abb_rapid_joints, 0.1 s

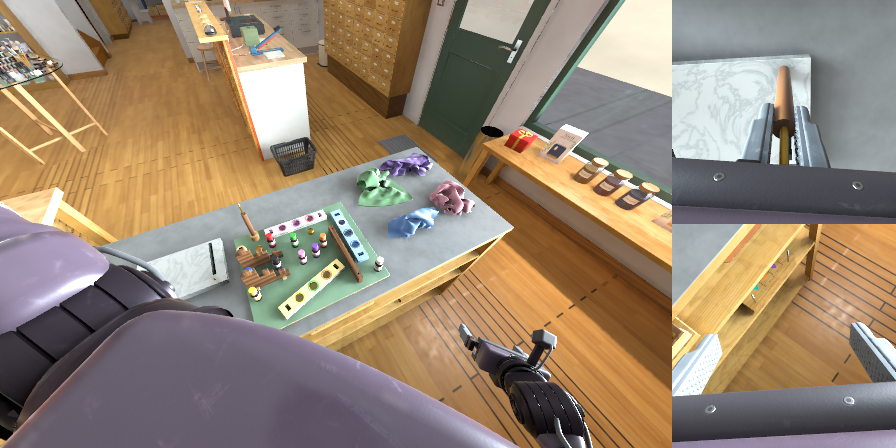R joints -45 19 7 136 -14 -49 28, 370 -259 193, 64 0 -77, 1 -100 1, 110. L joints -17 113 -82 82 11 30 -40, 78 713 175, 0 0 -100, -66 75 0, 16. Torso joints 888. Base. Camera 120 35 791, 56 25 -79, 41 -91 0
T_ROB_R: MoveAbsJ [-45.5,18.8,7.5,135.9,-13.8,-49.3,28.4], vmax, fine, tool0;
T_ROB_R: g_MoveTo 110.0;
T_ROB_L: MoveAbsJ [-17.1,113.1,-82.1,81.8,11.5,30.0,-39.9], vmax, fine, tool0;
T_ROB_L: g_MoveTo 16.4;
Set_torso [887.6];
Set_base [0.0,0.0,0.0];

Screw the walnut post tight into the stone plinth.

T_ROB_R: MoveAbsJ [-45.6,18.8,7.6,135.9,-14.0,-49.2,28.5], vmax, fine, tool0;
T_ROB_L: MoveAbsJ [-24.3,113.5,-79.7,81.5,17.1,29.5,-63.0], vmax, fine, tool0;
T_ROB_L: g_MoveTo 0.0;
